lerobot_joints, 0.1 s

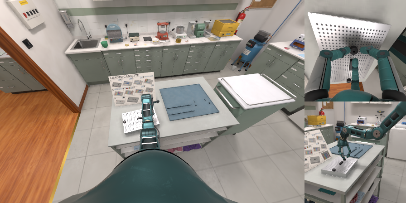R joints -7 33 65 -6 -69 -168, 578 55 74, -20 1 -98, -98 7 20, 31, tips 0 -23 152, 20 12 152, -21 12 152. Torso joints 810. Base. Camera 106 2 840, 63 2 -78, 3 -100 0
{"j1.pos": -6.8, "j2.pos": 32.5, "j3.pos": 64.8, "j4.pos": -5.7, "j5.pos": -69.2, "j6.pos": -168.1, "grip.pos": 21, "thumb_x.pos": 0.0, "thumb_y.pos": -23.3, "thumb_z.pos": 152.0, "index_x.pos": 20.2, "index_y.pos": 11.7, "index_z.pos": 152.0, "middle_x.pos": -21.0, "middle_y.pos": 12.1, "middle_z.pos": 152.4, "t1.pos": 810.4, "forward.pos": 0.0, "left.pos": 0.0, "turn_left.pos": 0.0}

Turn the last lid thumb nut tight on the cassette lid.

{"j1.pos": -6.9, "j2.pos": 32.4, "j3.pos": 62.6, "j4.pos": -5.7, "j5.pos": -66.6, "j6.pos": -168.0, "grip.pos": 21, "thumb_x.pos": 0.0, "thumb_y.pos": -23.0, "thumb_z.pos": 152.2, "index_x.pos": 19.3, "index_y.pos": 11.3, "index_z.pos": 151.8, "middle_x.pos": -20.5, "middle_y.pos": 11.7, "middle_z.pos": 152.3, "t1.pos": 810.4, "forward.pos": 0.0, "left.pos": 0.0, "turn_left.pos": 0.0}
